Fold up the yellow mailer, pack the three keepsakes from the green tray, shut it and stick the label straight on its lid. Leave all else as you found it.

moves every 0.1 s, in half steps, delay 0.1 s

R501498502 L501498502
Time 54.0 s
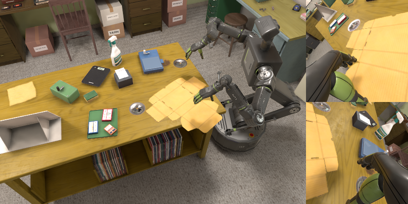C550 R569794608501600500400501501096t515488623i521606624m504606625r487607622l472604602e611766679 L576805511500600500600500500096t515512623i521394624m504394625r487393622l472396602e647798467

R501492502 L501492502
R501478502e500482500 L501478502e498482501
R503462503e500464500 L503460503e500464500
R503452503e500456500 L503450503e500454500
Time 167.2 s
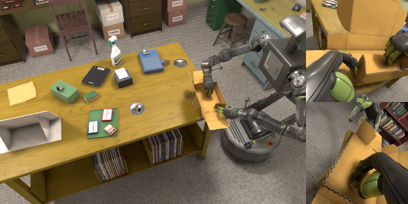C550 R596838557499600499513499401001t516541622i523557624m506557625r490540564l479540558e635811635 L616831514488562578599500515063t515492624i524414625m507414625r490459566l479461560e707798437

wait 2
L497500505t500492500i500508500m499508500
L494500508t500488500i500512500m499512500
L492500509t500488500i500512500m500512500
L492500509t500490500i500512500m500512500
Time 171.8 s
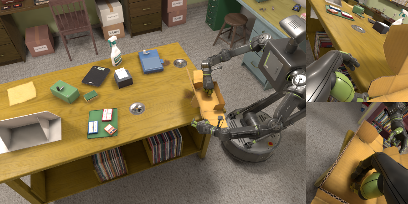C550 R595838557499600500514500401006t515536624i523557625m506558624r490541561l478540555e635811634 L568831489493549587600500507063t515492624i523414625m506415625r490460566l478461559e669801458

Rl500500501 L509504540497514500500
Rt500502500r500500501l500500501 L540506534499524498500
Rt499507499i500499500m500498500r500500499l500500499 L553510528499530498500t502504501
Rt499509498i500498500m500497499r500500497l500501498 L553510528499532498500t499505501
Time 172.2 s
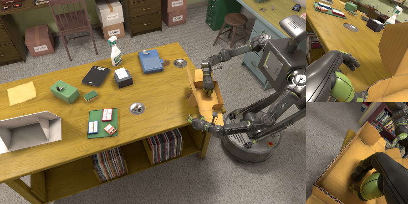C550 R595838558499600501514501401008t517535623i523557624m506558624r490541563l479540557e635811635 L566830496502550587600500497059t516489624i523414625m506415625r490460566l478461559e662799464

Rl501501498 L549510535499532498500
Rt499503499m500500499r500500497l501501498 L542508545500522500500t497502500e513508491
Rt499500500i500501500m500501500r500501498l500501498 L536504553t497501500
Rt499498501i500503501m500502501l500500499 L525502553498494501500t497500500
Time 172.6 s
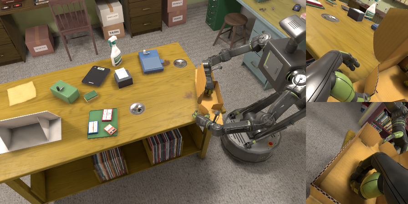C550 R595838557499600499514499401000t516541622i523555624m506556623r490541559l479541554e635811634 L578832506522550584597500475065t517494625i523414625m506415625r490460566l478461559e665801462

Rt499497501m500502501r500500501l500499501 L510502547498480501500t497499500
Rr500500502 L502500530500480500500t498498500
Rt500496502l501499502 L501498513t499497500
Rr500500502 Lt499496500
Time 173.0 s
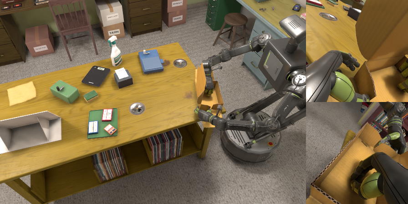C550 R595838557499600499514499401000t516541622i523555624m506557624r490541560l478540554e635811634 L579832514513551585599500485066t514496625i523414625m506414625r490460566l478461559e671804459

Lt500495500
Rt500495502m500501501l500500501 Lt500499500i500502500m500502500
Rr500500501l500500501 L501500502500496500500t501501500i500512500m500512500
Rt499494502i501504502r500499502l500500502 L503498503501494502500
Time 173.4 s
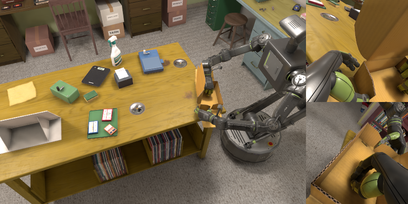C550 R595838557499600499514499401000t516541622i523555624m506558624r490541561l479540556e635811634 L579832514513550585599500485065t514494624i523414625m506415625r490460566l478461559e671804458

L504500505501492502500t501501500i500512500m500512500
L505500506500492500500i500499500m500512500
Rr500500501 L507500508500492500500t501491500i500503499m500502499
Rm500502501l500500501 L508500509500494500500t501479499i499508498m500506497r500500497l501499498
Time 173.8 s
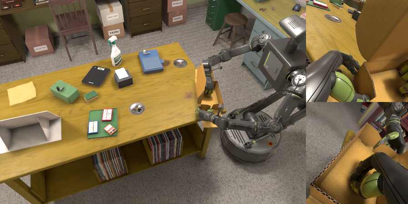C550 R595838557499600499514499401000t516541623i523555624m506557624r490540563l479540557e635811635 L580832514508550586600500491056t514497624i524424626m506428626r490460566l478461559e674805457

Rr500500501 L509500511502492499500t502467496i499515497m500512494
L506500510500490500500t502467495r500500497l501499497
L506500513500490500500t502468496r500500497
L508500515500490500500l500500498
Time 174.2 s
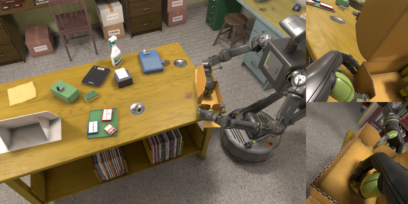C550 R595838557499600499514500401000t516541623i523554624m506557624r490540564l478540558e635811635 L580832515501550586600500499054t515494624i524424625m506426625r490460563l479460557e677805454

L508500515500488500500r500500497l500500498
Ri501505501 L506498516502490499500r500500497l500500498
L504498517502492499500
L500498518500494500500r500499497l500499498
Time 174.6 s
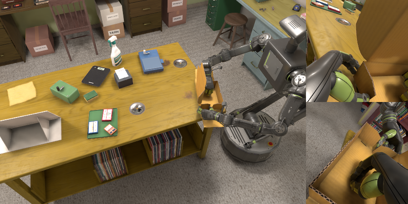C550 R595838558499600500514500401002t516540623i523555624m506558625r490540564l478540558e635811635 L581832516493550586600500508054t515494625i524424625m506426625r490460560l479460554e679804451

L497498518500496500500
Rt498496501 L497498518500496500500
Lr500499499l500499498
hold
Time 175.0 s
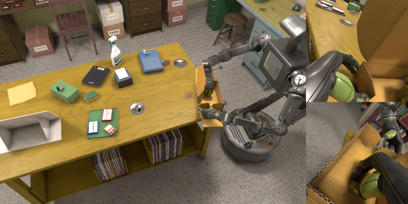C550 R595838558499600500514500401004t517538623i523557624m506558625r490540564l478540558e635811635 L580832517488550585599500514054t515494625i524424625m506426625r490459557l478459552e679803451

Rt498498501i500502501m500501500
Rt498500501i500501501m501500500 Lr499498499
Rt498501500r500500498l501500498 Lm500515496r499499500
Rt498500500m500499500 L500498506500506500500t502473497i499512498m500511497l500500501
Rt498499500r500501498 L498500501500512500500t501484499i500502500m501502499r500501502l500500503
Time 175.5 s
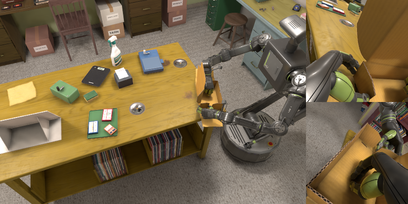C550 R595838558499600500514500401005t517538623i523556625m507558625r490540563l479540557e635811635 L580832518488551585599500514054t515494625i524424625m505425625r490457556l478458551e679802450

Rm500501500 L495500494500516500500t500494499i500494500m501492500r500502505l500501505
Rt498499501i500502501 L491500489500518500500t500497499i500492500m501490500r500502508l501502507
Rt498498501r500500501 L479500479500518500500t500498500i500493500m500490501r500501507l501502505
Rt498499501l500500501 L465500469499520498500i500496500m500496500
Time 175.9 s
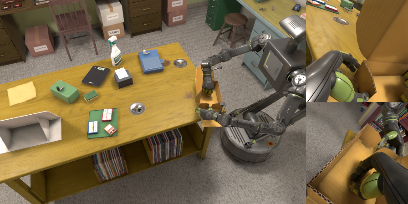C550 R595838558499600500514500401005t517538623i523556625m507559625r490541562l479540556e635811634 L579832516498550586600500502058t515491624i524417625m506418625r490460563l478460557e677805454

Rt498498501 L461498473500520500500i500499500m500499500r500500502l500500501
Ri501503501 L460498482500518500500i500501500l500500501
Rr500500501 L466498495500516500500
Rl500500501 L474498507500514500500
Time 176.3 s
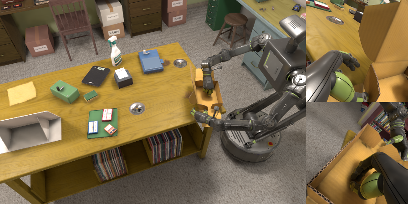C550 R595838558499600500514500401005t517538623i523556625m507559625r490541563l479540557e635811634 L571832511512550586599500486060t515491624i524415625m506415625r490460566l478461559e663802465

Rt498497501 L492500518499512498500
L510500526497508500500
L517500528498504501500
Rr500500501 L515500527500502500500e511506488
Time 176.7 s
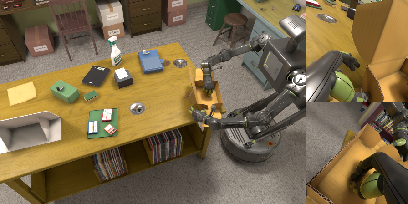C550 R595838558499600500514500401005t517538623i523556625m507559625r491541564l479540558e635811634 L571832515518550585598500480060t515490624i524415625m506415625r490460566l478461559e660800469

L510500523
L506498519t500501500
L505500512
hold
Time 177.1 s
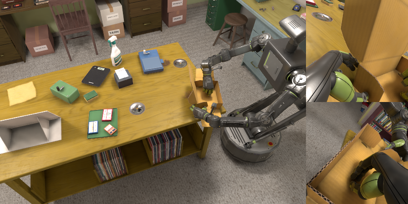C550 R595838558499600500514500401005t517538623i523556625m507559625r491541565l479540558e635811634 L573832519518550585598500479060t515490624i524415625m506415625r490460566l478461559e661802467

hold
L504500505500498500500t501498500i500503500m500502500
L508500506t501488500i500512500m500512500
L511498506500498500500i500512500
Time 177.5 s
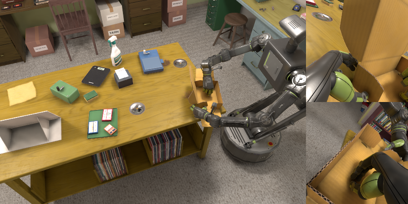C550 R595838558499600500514500401005t517538623i523556625m507559625r491541565l479540558e635811634 L573832520517550585598500480056t515488624i524417625m506416625r490460566l478461559e662802467

L508498506500496500500t500489500i500512500m500512500
L508498506t500498500i500512500m500512500
L509500508500496500500t501494499i499505499m500502499r500500499l501500499
L508500509500494500500t503483496i498509498m500504498r500500497l501500498
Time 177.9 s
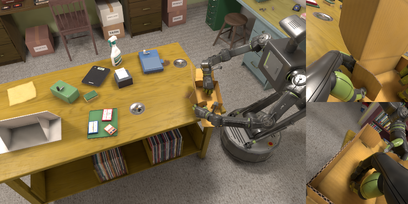C550 R595838558499600500514500401005t517538623i523556625m507559625r491541565l479540558e635811634 L575832521515550585599500483034t513480624i524430626m506433625r490460566l478461559e666803464

L509500511500492500500t505473492i498509497m499506496l501500497
L509500511500490500500t504477493i499511497r500500497
L509500511500488500500t503482495i499517496m499513496r500500497l501500498
L506500510502488499500t501490497m500513496l501499498
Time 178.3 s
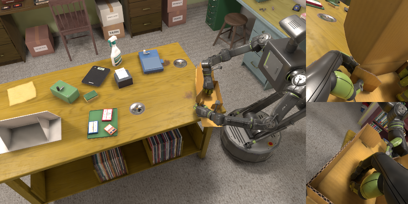C550 R595838558499600500514500401005t517538623i523556625m507559625r491541565l479540558e635811634 L576832522509551586599500490011t516461620i523435624m506436622r490460562l479461556e668804461

L503500513502490499500t501491497i499512497m500511497r500500497l500500498
L500500516500492500500t500491497i499508498m500507499l500500498
L499500517500494500500t499493498i499505499m500504500r500499497l500500498
L499500517500496500500t499497500i500502501m500502501l500499498
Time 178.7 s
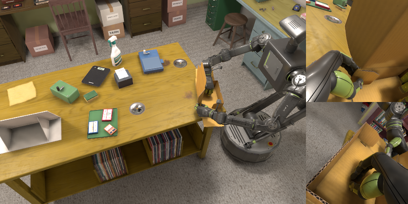C550 R595838558499600500514500401007t518536624i523556625m507559625r491541565l479540558e635811635 L576832523501550586600500498001t516460621i523444622m506443621r490460559l479460554e671805459

L500500516500498500500t499501501i500500501m500499502r500499498l500499498
Lt499504501i501498501m500498502r500499498
Lt498506502i501498501m501497502l500499499
Lt498507502i501497501r500498500
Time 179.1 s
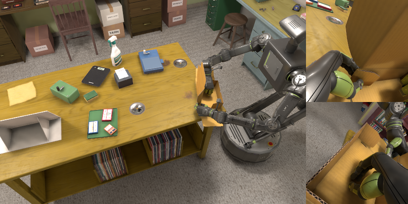C550 R595838558499600500514501401007t518536624i523557625m507559625r491541565l479540558e635811634 L575832523499550586600500500005t515462622i523442624m506442623r490459557l478459552e671805459

Lt499504502i500499501m500500501r500499501l501500501
Lt501502501m500501500r500500503l501501502
Lr500501503l501501503
Lr500501504l500501503
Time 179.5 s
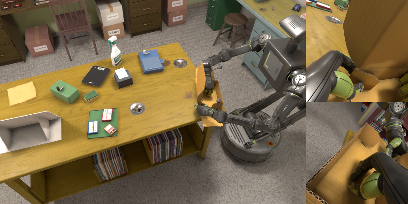C550 R595838558499600500514500401007t518536624i523557625m507559625r491541565l479540558e635811635 L575832524500550586600500500012t514467624i523440625m506440625r490458559l479459553e671805459

R503518503 Lt501501500r500501503l500501503
R503512503 Lr500501503l500501503
R503508500500496500500 L504500502500496500500m500500501
R502508499500494500500 L510500496500492500500r500500502
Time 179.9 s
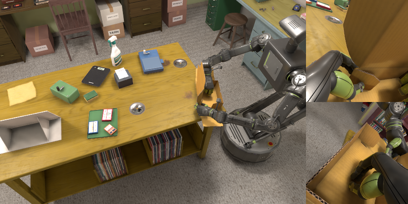C550 R595838558499600500514501401007t518536624i523557625m507559625r491541565l479540558e635811635 L575832524500550586600500500012t514468624i523440625m506440624r490459563l479461557e671805459

R503506497500490500500 L515500492500490500500l500500501
R502506496500488500500 L516500491500490500500i500501500
R502506496500488500500 L515500490500490500500
R502506496500488500500 L516500491500488500500r500500501e516484476
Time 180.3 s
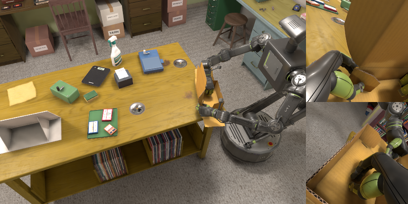C550 R596838557500600501521501402008t518536624i523557625m507559625r491541565l479540558e634810633 L578832522493550586600500508014t514468624i524439625m506439626r490459564l478461558e675804455

R502506496498488501500 L516500491500488500500m500501499l501500501e515480474
R502506496498488501500 L518500490500490500500
R500508497500488500500 L516500491502490499500
R500508497500490500500 L515498492502490499500
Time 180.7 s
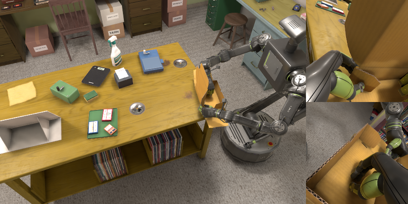C550 R596838556499600500530500405008t517536624i523558625m507559625r491541565l479540558e633809631 L581832520486550585599500516014t514468624i524439626m507439625r490459565l479461559e678800450

R502508499500492500500 L512498495500492500500
L507498499
L503498500
hold
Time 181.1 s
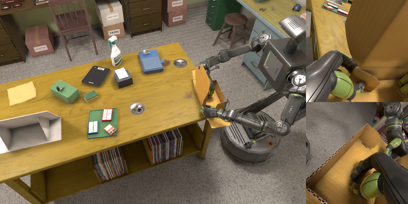C550 R596838555499600500534500406008t517536624i524558625m507559625r491541565l479540558e632809630 L582832519482550585598500521014t514468624i524439626m507438625r490459565l479461559e681799447

hold
R504480502498502501500t498497501i500504501m500503501
R507452502494508505500t498488501i501512501m500511501l500499501 L500500500
R513434502488518511500t499479500i500518500m500520500r500499501 L500500500
R521434509482524513500t500478500i500518500m500520500 L501502502
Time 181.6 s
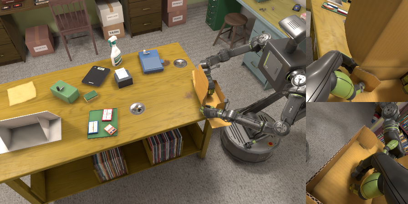C550 R596833555498600498532499405015t515532625i524562626m507563626r491541565l479539559e632808631 L582832519482550585598500521014t515468624i524439626m507439625r490459565l479461559e681799447

R519430528478522508500t500485499i500514499
R512428553476516503500
R508436573476514500500 L501500502
R507448584476514500500
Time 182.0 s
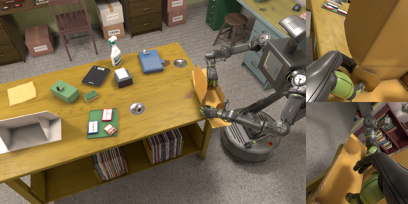C550 R599818561490598484517486402056t515511624i524581625m507582625r491540566l479539559e636809642 L582832519482550585598500521014t515468624i524439626m506439625r490459565l479461559e681799447

R508460594476514500500
R507470600476514500500
R505480600476514500500e575508565
R504490602476514500500e581512554
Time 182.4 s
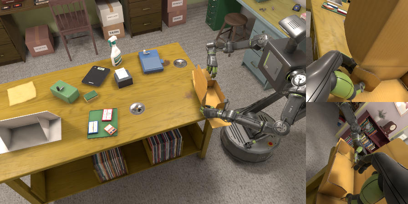C550 R600808583487593466505466406057t515511624i524582625m507582625r491540566l479539559e653809663 L582832519482550585598500521014t515468624i524439626m506439625r490459565l479461559e681799447

R506500601476514500500
R504508602476514500500
R505520600476514500500
R508534597477514498500
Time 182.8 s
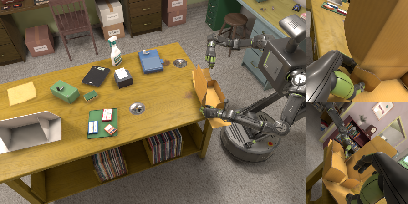C550 R600808604482585450495449414057t515511624i524582625m507582625r491540566l479539559e671813671 L582832519482550585598500521014t515468624i524439626m506440625r490459565l479461559e680799447

R508550591476514497500
R510566581475514498500
R512584559476516500500
R513594536479514500500
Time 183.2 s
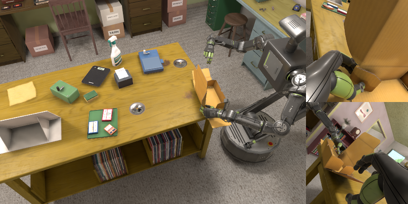C550 R601817621477576439486435425057t515511624i524582625m507582625r491540566l479539559e682819669 L582832519482550585598500521014t515468624i524439626m506440625r490459565l479461559e680799447

R512580516483510499500
R508550503489506499500
R503524497
hold
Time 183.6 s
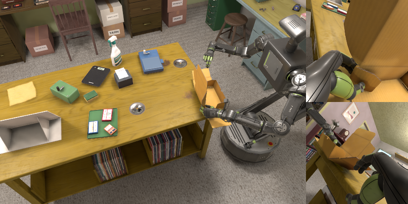C550 R603832627472567431480426436057t515511624i524582625m507582625r491540566l479539559e689827661 L582832519482550585598500521014t515468624i524439626m506440625r490459565l479461559e680799447

hold
R502498499
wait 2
R503498500
hold
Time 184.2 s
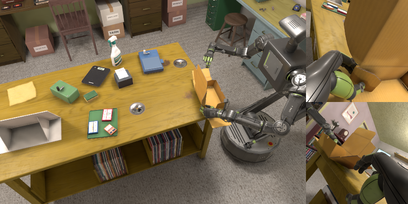C550 R603833626472567431480426436057t515511624i524582625m507582625r491540566l479539559e689827661 L582832519482550585598500521014t515468624i524439626m506440625r490459565l479461559e680799447

R503496500
hold
hold
hold
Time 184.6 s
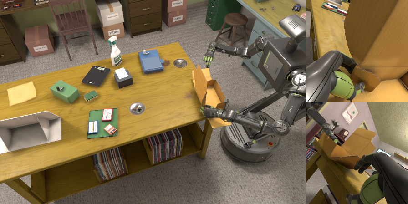C550 R603833627472567431480426436057t515511624i524582625m507582625r491540566l479539559e689827661 L582832519482550585598500521014t515468624i524439626m506440625r490459565l479461559e680799447

R490514482496498501500
R478528466490496504500
R475526456488496505500
R476518452490494506500
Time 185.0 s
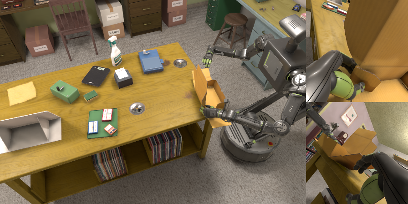C550 R600837622473563427482422439057t515511624i524582625m507582625r491540566l479539559e686829658 L582832519482550585598500521014t515468624i524439626m506440625r490459565l479461559e680799447

R479512449490494506500 Lt499500500
R482502449491494505500
R483474459505492506500
R484448469518488508500
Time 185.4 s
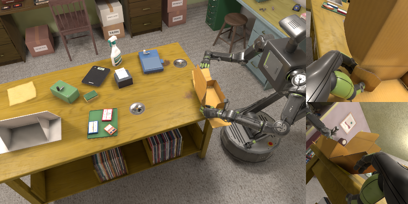C550 R596839611474557422489418444057t515511624i524582625m507582625r491540566l479539559e680832651 L582832519482550585598500521014t516468624i524439626m506440625r490459565l479461559e680799447

R483438472522486513500
R487444466519488513500
R489452457515490514500
R491462450510492515500
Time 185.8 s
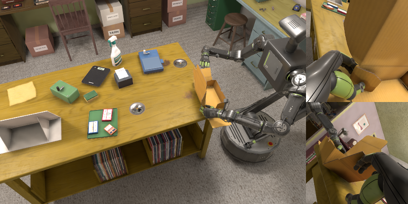C550 R592827604476566429502427432057t515511624i524582625m507582625r491540566l479539559e672828653 L582832519482550585598500521014t516468624i524439626m506440625r490459565l479461559e680799447

R494472444505494512500
R497482442499494508500e483504483
R502490445m499501499
R508494448500496503500
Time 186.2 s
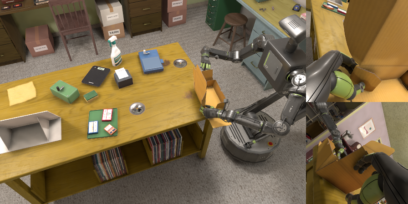C550 R591822590474566429511429430057t515511624i524582625m507582625r491540566l479539559e667829650 L582832519482550585598500521014t516468624i524439626m506440625r490459565l479461559e680799447

R511494448m500501500
R510496451500498500500i499502500
R509496452
R508496451500498500500i500504501
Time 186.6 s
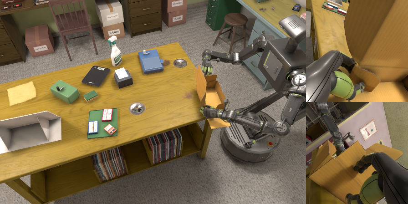C550 R593822581475566429513429430057t515511624i524580625m506583625r491540566l479539559e666830646 L582832519482550584598500521014t515468624i524439625m506440625r490459565l479461559e681799447

R507496454500498500500i500505501
R507498462500498500500i500507501
R504500478 Lt501501501
Ri500506500
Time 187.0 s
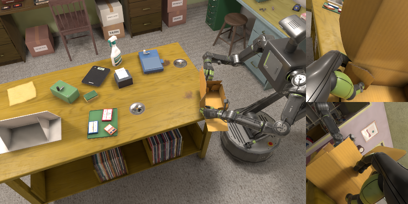C550 R594821572476566428514429431057t515510624i523581625m506583625r491540566l479539559e665831642 L582833518481550584598500522014t514468624i524439625m506439625r490459565l479461559e681799447

Ri500506500
hold
R500500503 Lt501498499i500502499m500502499
R494496524 Lt502487496i499507498m499507498r500500499l500500499
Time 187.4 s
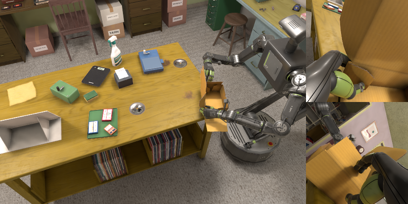C550 R594821572476565428514429431059t515510624i524584625m506583625r491540566l479539559e665831642 L582833518482550584598500521014t514468624i523440625m506439625r490459565l479461559e681799447

R488490550 L500498506t504476491i498513496m499512495r500500497l500500497
R484488564 L498496504t504469486i497516494m499516493
R483488568i500500501 L497496500t502480491i498511495m500510495r500500497
R481488567502500499500i500499500 L497496500t502482493i498511496m500509496r499500497l501499498
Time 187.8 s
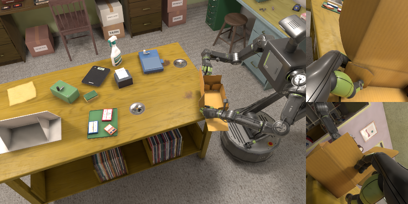C550 R591819582476566428514429431060t515510624i523586626m506583625r491540566l479539559e664829646 L582833519482550585598500521004t516462623i523443625m506443624r491459562l479461556e680799448

R480486568500500497500 Ll501499498
R480488568i500498499 L499496498r500500497l500499498
R478488567502500499500i500498500
R484490554502500499500 Lt501482493r500499497l500500498
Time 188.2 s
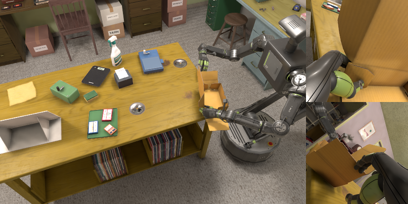C550 R585817599477566429513429430059t515510624i523584625m506583625r491540566l479539559e660823652 L581833519482550585598500521004t516463623i522444625m507444624r490459559l479460554e680799448

R489492542 L501498502
R496496522 L500498503
L498498504m499508497r500499499l500499499
L498496504
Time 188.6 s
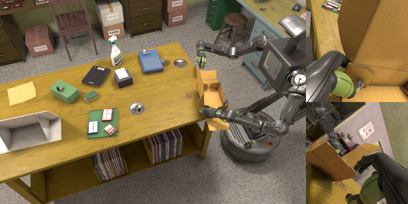C550 R584816605477566429512429430058t515510624i523583626m506583625r491540566l479539559e658821654 L580833519482550585598500521004t516463623i522444625m507444624r490459557l479460552e679799448

L497496505500502500500
L498496507
L498496507
L498496504
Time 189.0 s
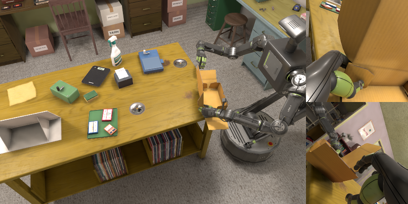C550 R584816605477566429512429430058t515510624i523583626m506583625r491540566l479539559e658821654 L580832521483550585598500520004t516463623i522444625m506444624r490458556l478459551e678799449

L498496504
L500498503500502500500t500481492r499499499
hold
hold
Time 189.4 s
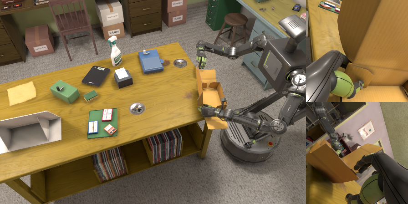C550 R584816605477566429512429430058t515510624i523583626m506583625r491540566l479539559e658821654 L579832521483550585598500519004t516463623i522444625m506444624r490457556l478459551e677799450

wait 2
L503496500
L504494499t499482493i499511495m499507496
L506494498
hold
